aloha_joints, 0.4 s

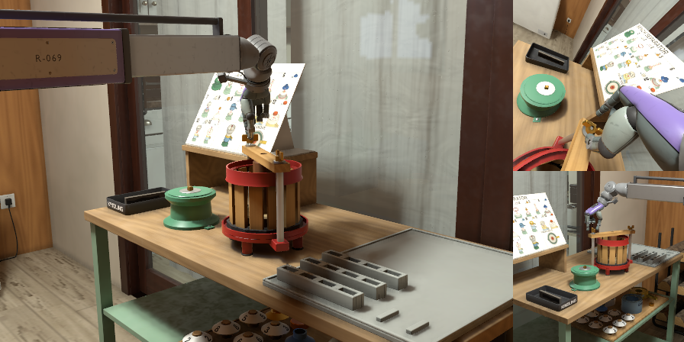R joints -13 90 274 29 -67 -54, 827 274 256, 0 -1 -100, 48 88 0, 19, tips 15 21 122, 15 74 123, 6 36 87, -9 31 78, -18 32 70. Torso joints 696. Base. Camera -13 -948 456, 56 80 -20, 82 -58 -2
[-0.226, 1.575, 0.274, 0.507, -1.162, -0.950, 0.20, 0.015, 0.021, 0.122, 0.015, 0.074, 0.123, 0.006, 0.036, 0.087, -0.009, 0.031, 0.078, -0.018, 0.032, 0.070, 0.696, 0.000, 0.000, 0.000]

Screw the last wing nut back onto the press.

[-0.272, 1.573, 0.290, 0.490, -1.138, -0.906, 0.20, 0.015, 0.021, 0.122, 0.015, 0.074, 0.123, 0.006, 0.036, 0.087, -0.009, 0.032, 0.078, -0.018, 0.032, 0.071, 0.696, 0.000, 0.000, 0.000]
